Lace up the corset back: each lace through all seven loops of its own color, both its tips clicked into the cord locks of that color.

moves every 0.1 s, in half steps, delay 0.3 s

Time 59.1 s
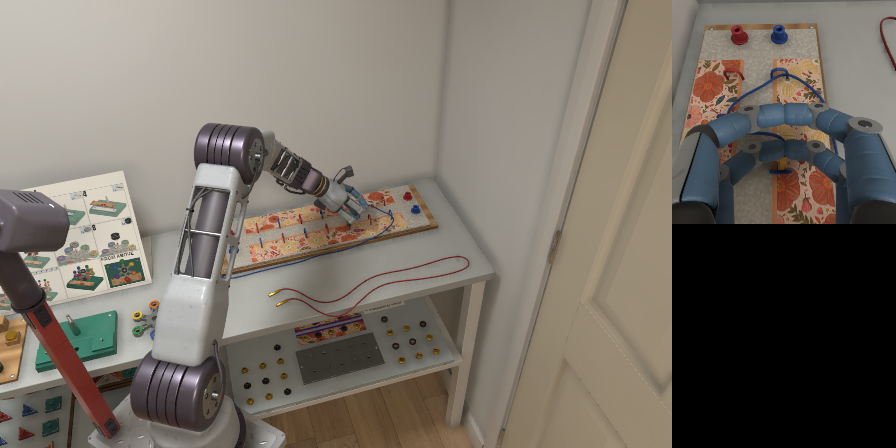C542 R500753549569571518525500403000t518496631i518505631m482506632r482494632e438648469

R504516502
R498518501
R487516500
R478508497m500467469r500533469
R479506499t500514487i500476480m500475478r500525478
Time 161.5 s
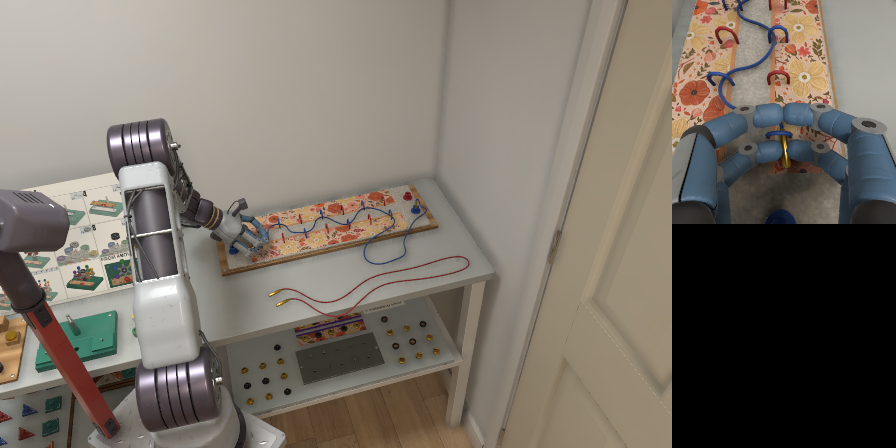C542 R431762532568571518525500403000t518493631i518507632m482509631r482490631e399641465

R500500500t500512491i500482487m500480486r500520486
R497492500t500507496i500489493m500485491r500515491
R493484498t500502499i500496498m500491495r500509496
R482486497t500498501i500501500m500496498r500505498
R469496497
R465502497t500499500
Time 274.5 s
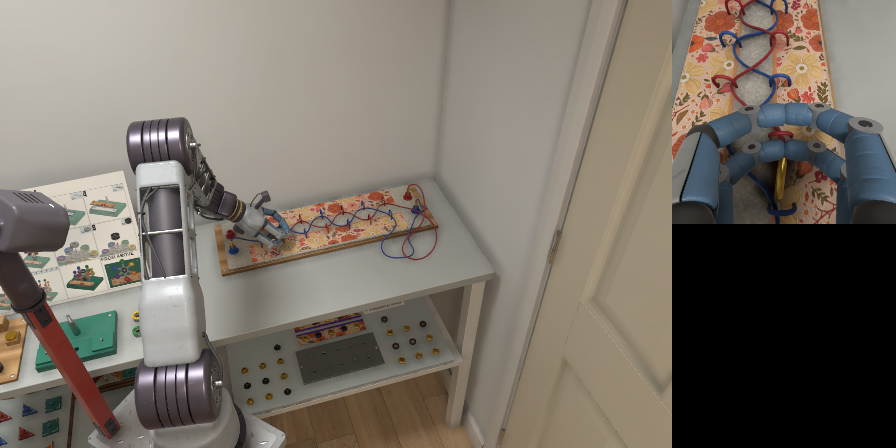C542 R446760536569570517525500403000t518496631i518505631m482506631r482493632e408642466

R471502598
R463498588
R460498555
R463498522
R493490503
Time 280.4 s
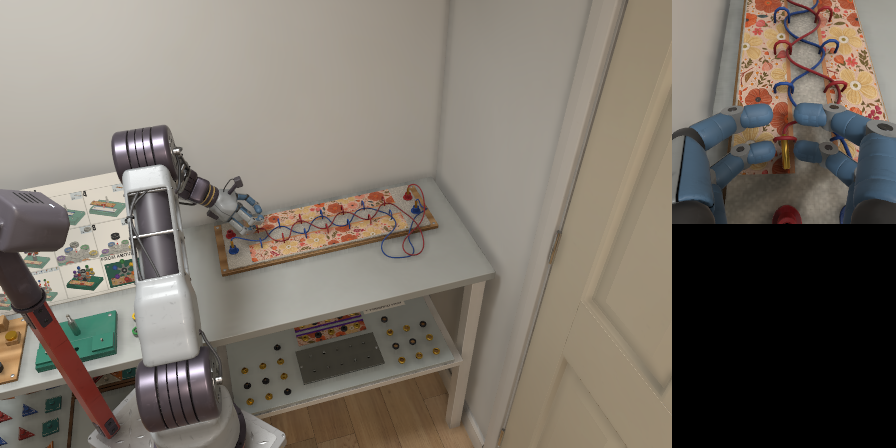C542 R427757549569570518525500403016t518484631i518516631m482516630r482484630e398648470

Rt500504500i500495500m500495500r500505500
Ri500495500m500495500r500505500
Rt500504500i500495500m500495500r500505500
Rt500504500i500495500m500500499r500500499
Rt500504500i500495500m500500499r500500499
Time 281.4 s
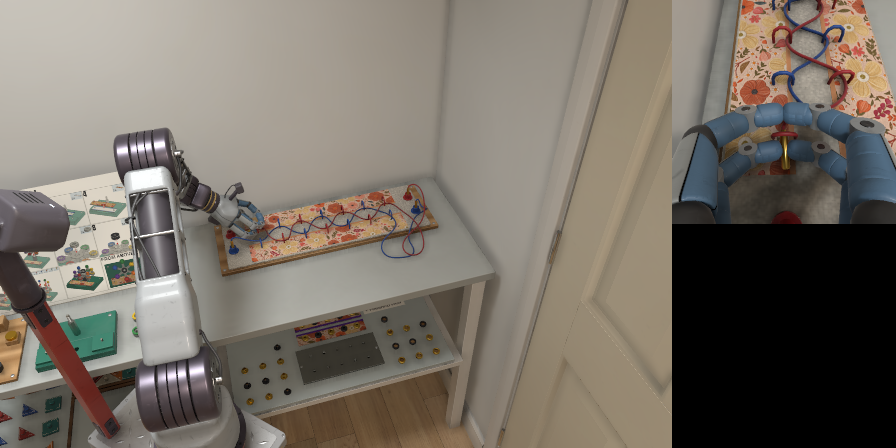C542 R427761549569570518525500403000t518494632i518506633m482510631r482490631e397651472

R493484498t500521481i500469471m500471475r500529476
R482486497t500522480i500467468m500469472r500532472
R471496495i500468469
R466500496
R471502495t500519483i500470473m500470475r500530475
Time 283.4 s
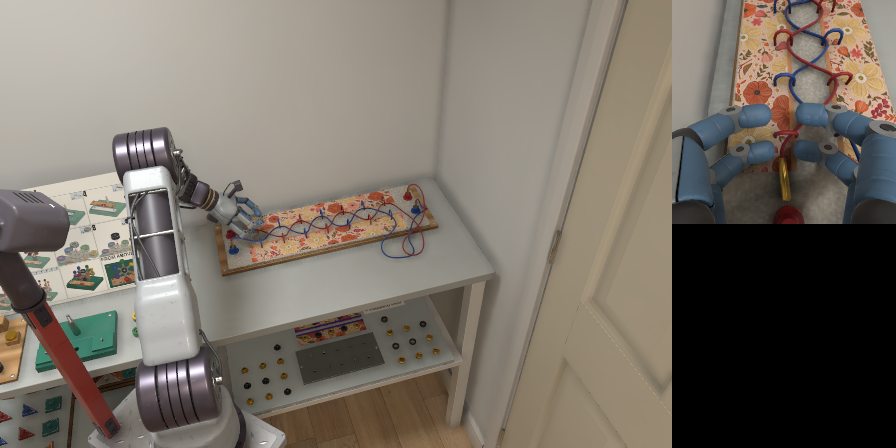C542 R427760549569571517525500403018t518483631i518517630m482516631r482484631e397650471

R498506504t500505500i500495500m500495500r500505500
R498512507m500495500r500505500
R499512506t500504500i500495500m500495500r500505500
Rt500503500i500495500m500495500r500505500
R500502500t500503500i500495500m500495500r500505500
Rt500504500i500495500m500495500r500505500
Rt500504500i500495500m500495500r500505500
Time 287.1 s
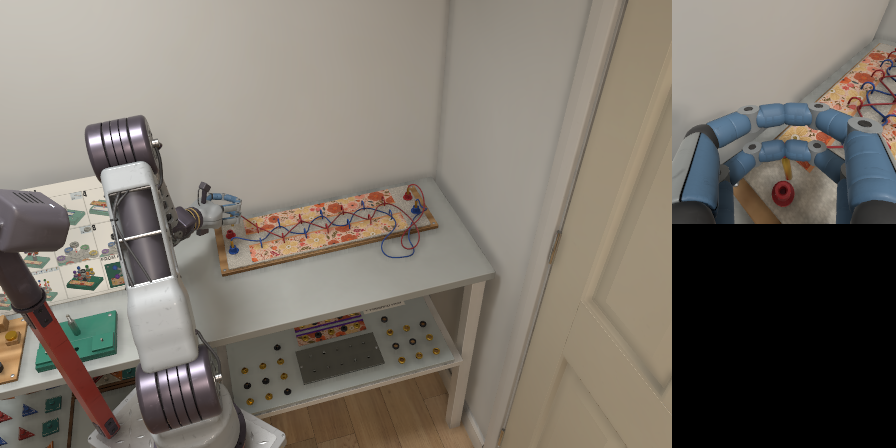C542 R412743550547537580586500449000t518496630i518505631m482507631r482494632e394636458

R483492495517466496500
R486494496514472499500
R490496497512478498500
R500504500
R510514503
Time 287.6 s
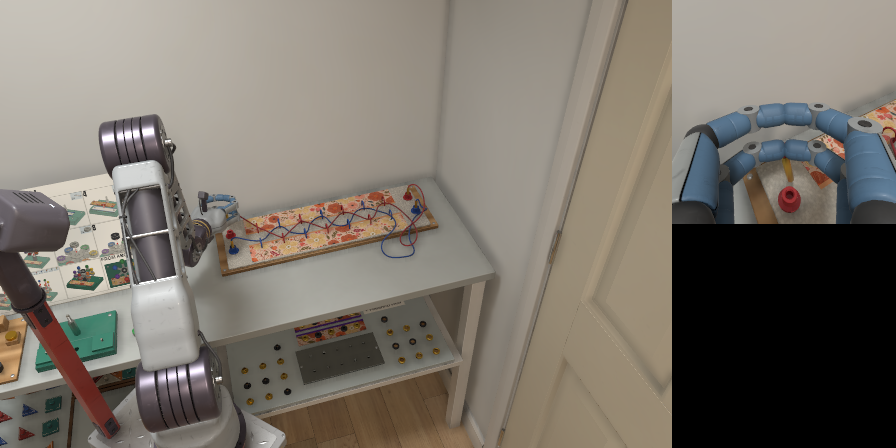C542 R407740549521522595598500478000t518496630i518505631m482507631r482494632e399637461

R512514503
R512512503
hold
hold
R500500500
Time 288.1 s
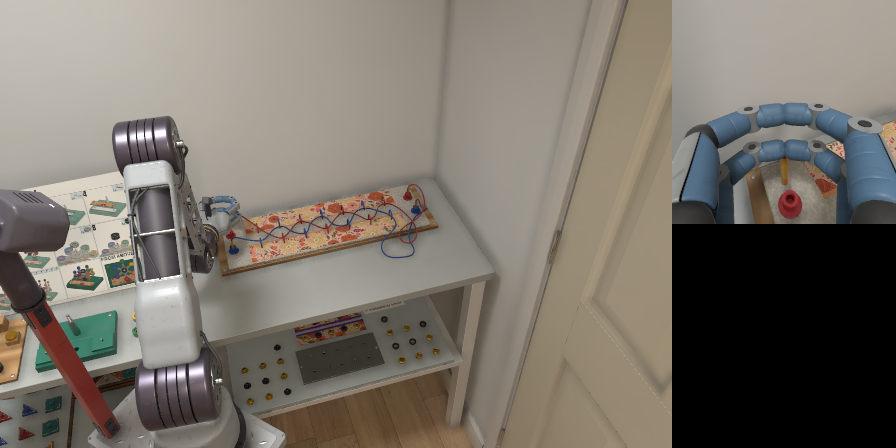C542 R407742549512517598599500488000t518496630i518505631m482506631r482494632e403640464

hold
hold
hold
hold
hold
hold
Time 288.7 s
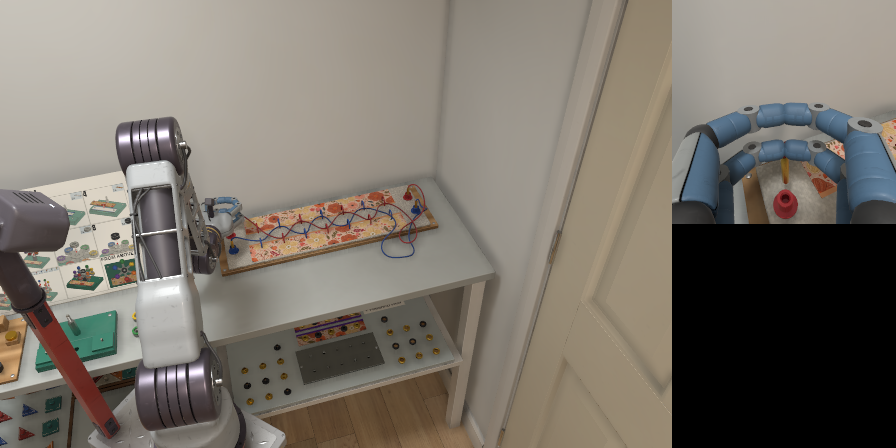C542 R408742549512517598599500488000t518496630i518505631m482506631r482494632e404640465

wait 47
R498504488
R497508477
R495510481
R498508494
R500510503
R501510504
R501510504
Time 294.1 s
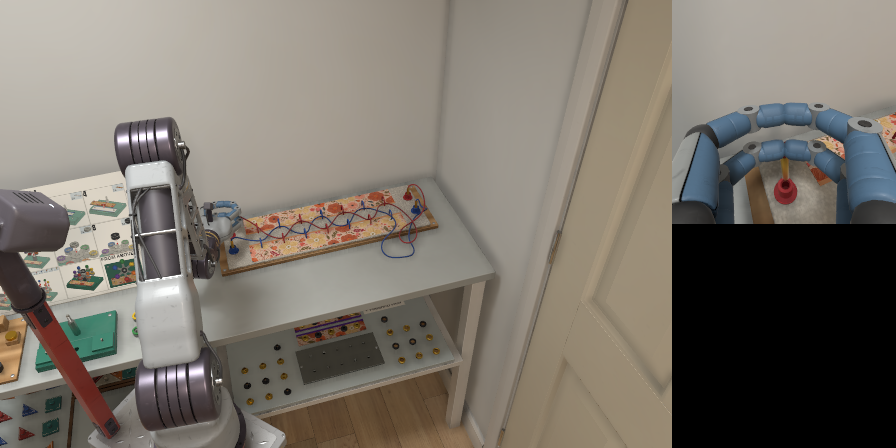C542 R408744546512517598599500488000t518496630i518505631m482506631r482494632e403641465

R501510504
R501510504
R501508502
R502506499
R500506497
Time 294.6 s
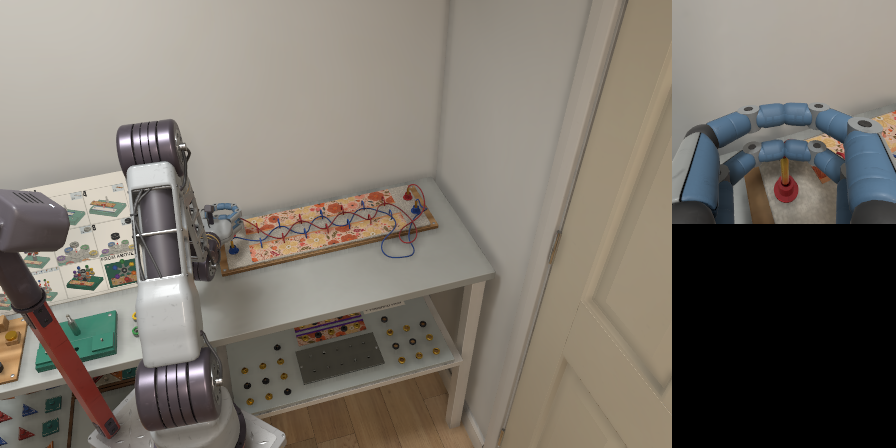C542 R408746547512517598599500488000t518496630i518505631m482506631r482494632e403643467

R499506496
R501508494
R501510494
R502510496
R500508497
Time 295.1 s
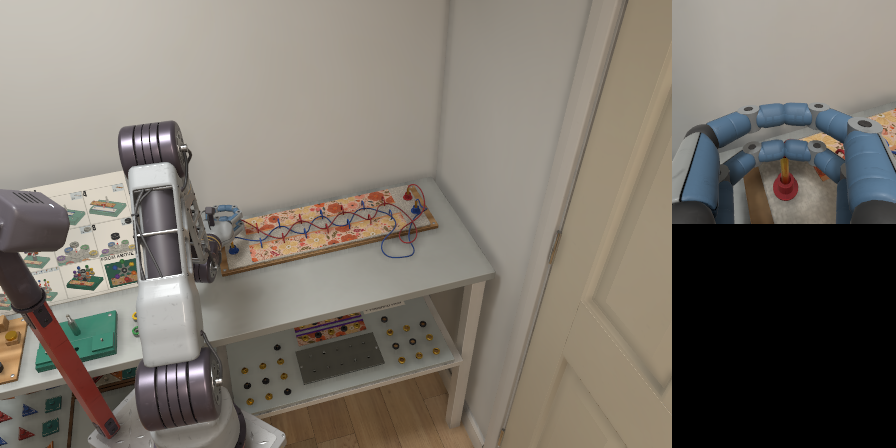C542 R408748547512517598599500488000t518496630i518505631m482506631r482494632e402644468

R502508499
R500508500
hold
hold
hold
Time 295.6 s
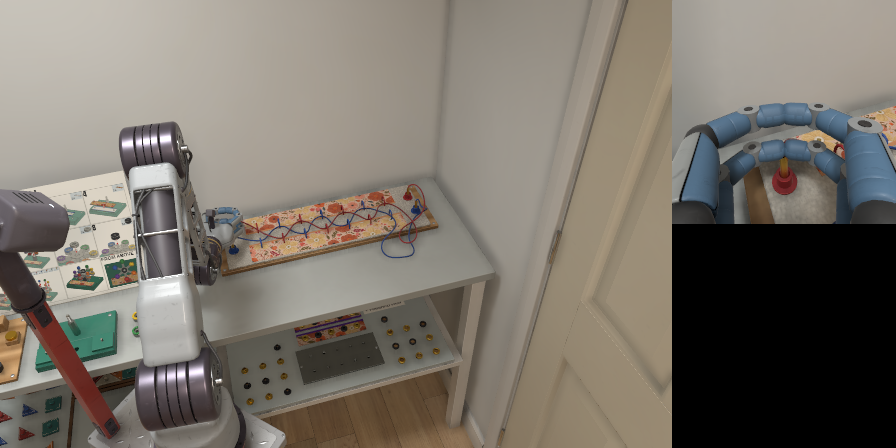C542 R408749546512516598599500488000t518496630i518505631m482506631r482494632e402645469

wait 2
R500510497
R500516497
R499520498
R500520500
R500516500
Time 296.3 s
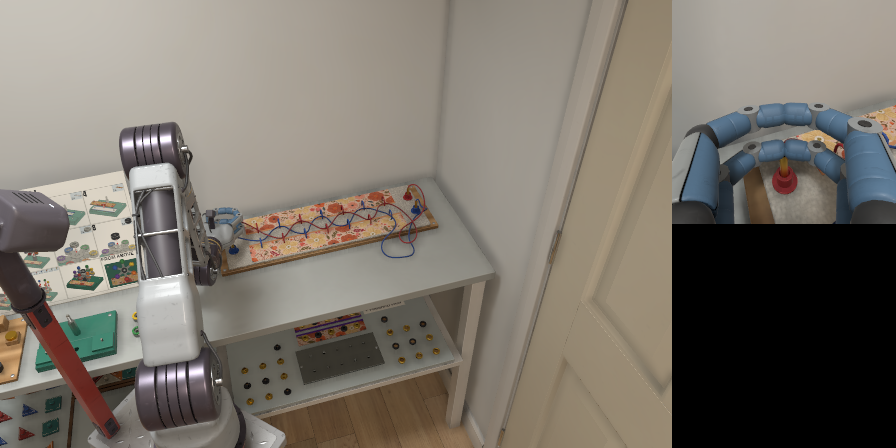C542 R408749546512516598599500488000t518496630i518505631m482506631r482494632e402646469

R502518499
hold
hold
hold
hold
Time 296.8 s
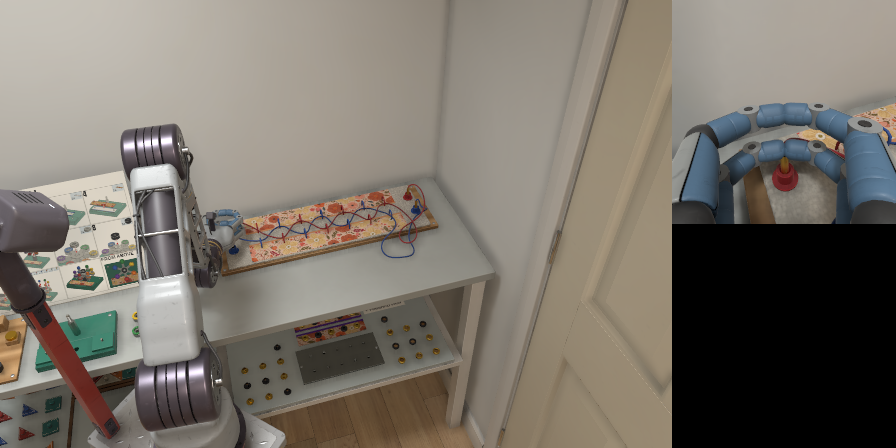C542 R408751546512516598599500488000t518496630i518505631m482506631r482494631e402648470

hold
R500508497t500518484i500471474m500471474r500529474
R500500497t500507492i500485487m500484487r500516487
R502500499t500493499i500504497m500502497r500498497
R500500500t500489500i500511500m500509499r500491499
Ri500511501m500510500r500490500
R499498496m500510501r500490500
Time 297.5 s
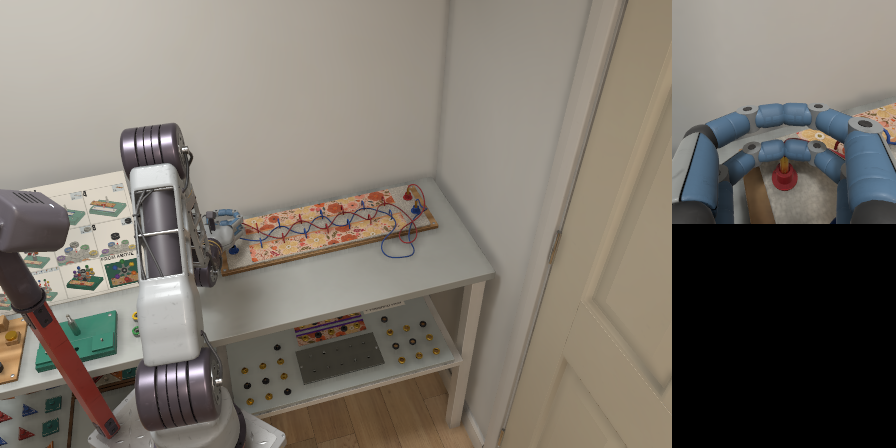C542 R408751546512517598599500488000t518494630i518504630m482507631r482493631e402647470

R500486490m500504500r500496500
R499474486m500501500r500499500
R498464484m500499500r500502500
R498464484
R498474488
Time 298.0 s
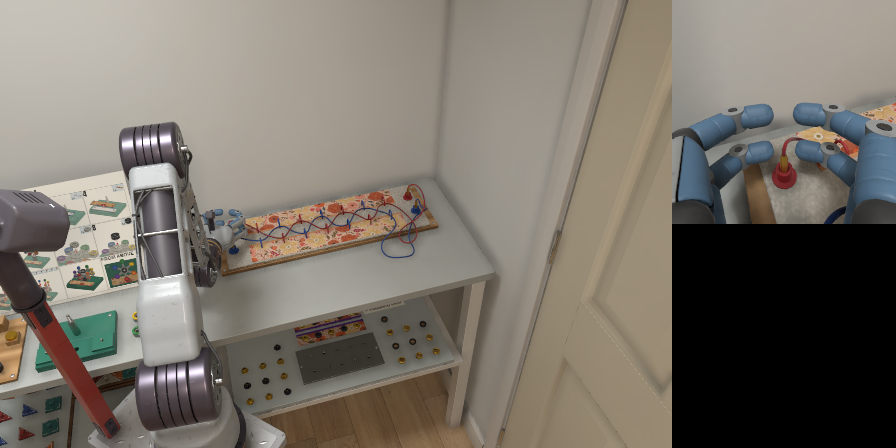C542 R408749545512517598599500488015t518484630i518516631m482517630r482482630e402646469

hold
hold
hold
R497494490500506500500
R495488478497514500500t500498500i500502500m500502500r500498500
R491482466496524501500t500494500i500506500m500505500r500494500
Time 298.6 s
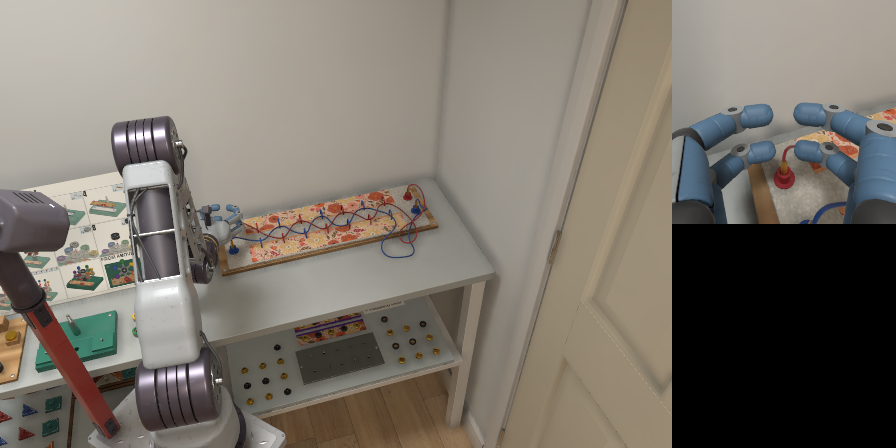C542 R408743542512517598599500488015t518484630i518516631m482516630r482484630e402639464

R492482458496532501500t500491500i500509500m500508500r500491500
R490480452496534501500t500489502i500511500m500510501r500489501
R490478452496534501500t500489501i500511500m500511500r500489500
R490478452496536501500t500489505i500511505m500512505r500488505
R490480452496536501500t500490508i500512509m500512509r500488509
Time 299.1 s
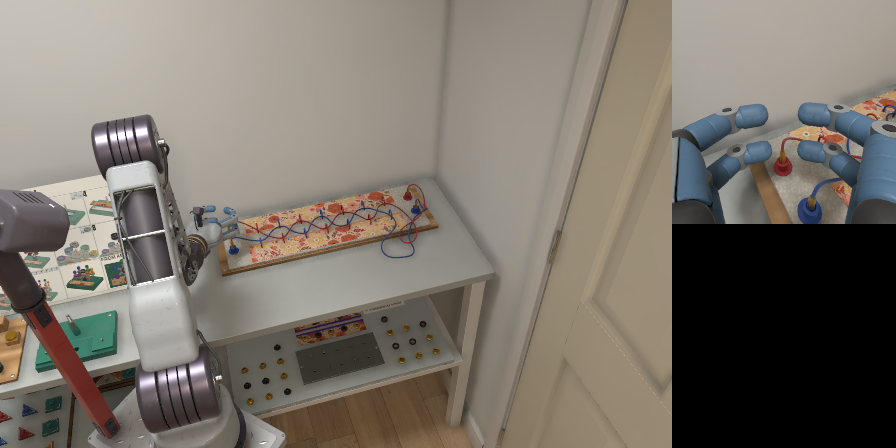C542 R406740536527519594596500473026t518479630i518521631m482521630r482479630e395635458

R490480452495534504500t500490512i500511512m500512513r500488513
R491480453495534504500t500490511i500511511m500511511r500489511
R492482461497530502500t500490507i500510507m500510507r500490507
R492486468496524501500t500489502i500510503m500510503r500490503
R497490477498516501500t500489500i500510501m500510501r500490501
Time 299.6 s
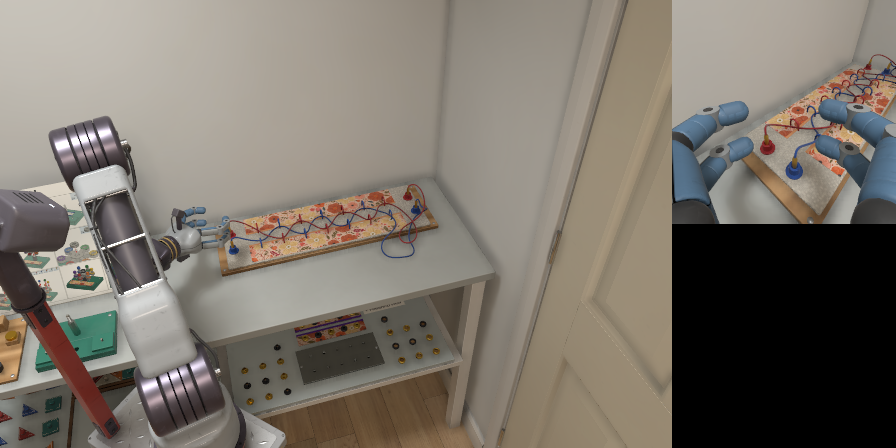C542 R405735524551523583585500448058t518463638i518537638m482537638r482463638e384630447

R498494484498512501500t500489500i500511500m500511500r500489500
Rt500489500i500511500m500511500r500489500
Rt500489500i500511500m500511500r500489500
R500500500t500489500i500511500m500511500r500489500
Rt500490500i500511500m500511500r500489500
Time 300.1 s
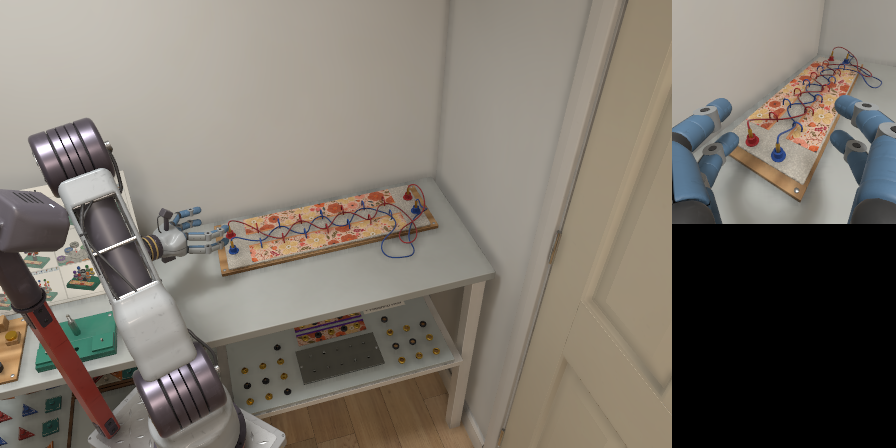C542 R403731515567526569572500431096t518444647i518556647m482556647r482444647e380627441

hold
hold
Ri500501500
hold
hold
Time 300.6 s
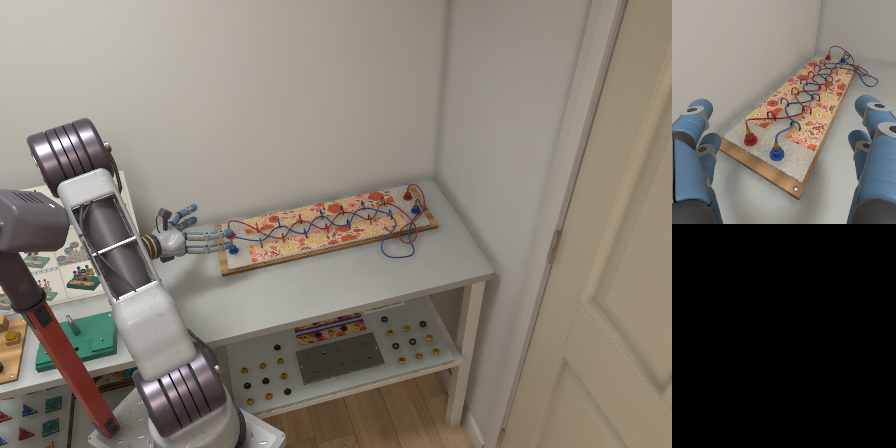C542 R403731514568527569571500430126t518427647i518573647m482574647r482426647e380627441

hold
hold
hold
hold
hold
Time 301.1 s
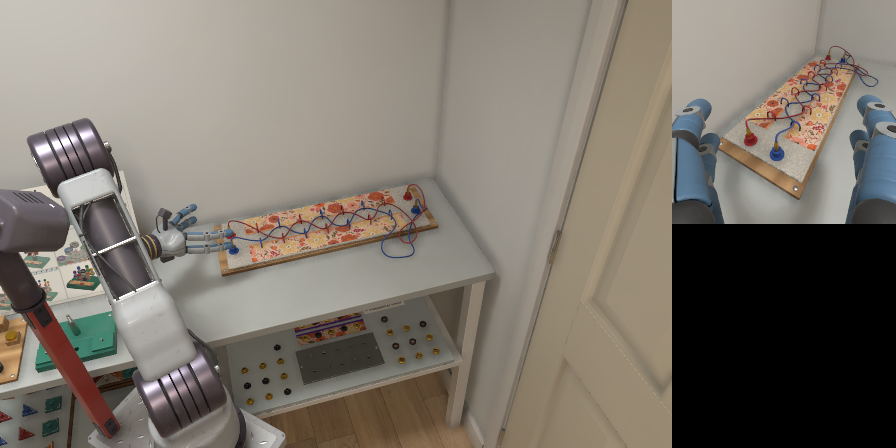C542 R403731514568527569571500430126t518426647i518574647m482574647r482426647e380627441

hold
hold
hold
hold
hold
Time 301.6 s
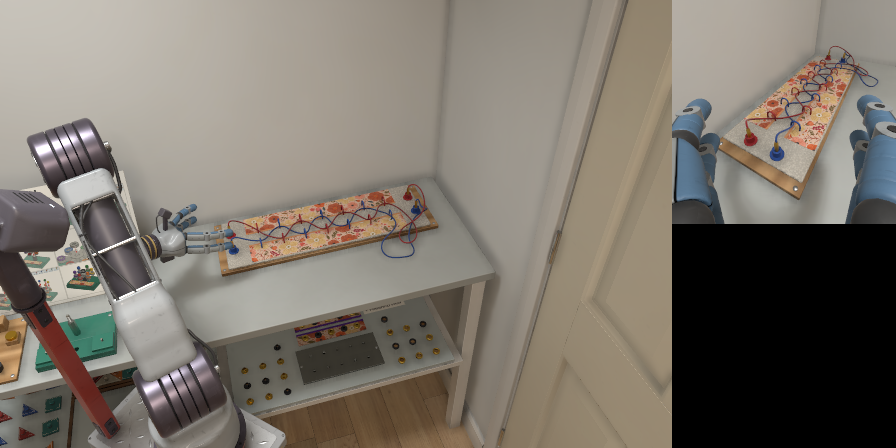C542 R403731514568527569571500430126t518426647i518574647m482574647r482426647e380627441

done
